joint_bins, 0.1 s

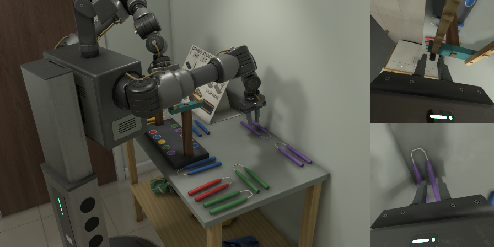R joints 97 14 -125 61 -60 15 68, 676 -234 63, 12 -3 -99, -95 29 -12, 28. L joints 121 -4 -92 121 -40 10 121, 271 -153 298, -15 -50 -85, 96 -29 0, 28. Torso joints 720. Base. Camera -570 -1146 904, 59 65 -48, 72 -69 -4

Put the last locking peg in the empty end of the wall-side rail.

128 128 128 128 128 128 128 65 131 133 131 130 127 133 129 64 128 128 128 128
